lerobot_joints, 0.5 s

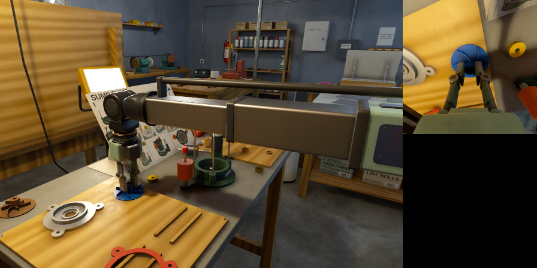R joints -2 88 189 187 0 -88 17, 886 27 30, 0 0 -100, -25 -97 0, 21. Torso joints 666. Base. Camera 372 487 406, 49 -81 -32, -86 -52 2
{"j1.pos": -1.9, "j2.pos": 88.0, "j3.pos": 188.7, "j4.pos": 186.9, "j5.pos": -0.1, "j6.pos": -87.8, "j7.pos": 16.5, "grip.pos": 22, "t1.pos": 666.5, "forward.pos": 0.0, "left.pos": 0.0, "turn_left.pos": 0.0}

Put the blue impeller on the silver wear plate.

{"j1.pos": -1.4, "j2.pos": 95.1, "j3.pos": 186.9, "j4.pos": 185.1, "j5.pos": 0.1, "j6.pos": -94.2, "j7.pos": 16.1, "grip.pos": 1, "t1.pos": 666.5, "forward.pos": 0.0, "left.pos": 0.0, "turn_left.pos": 0.0}
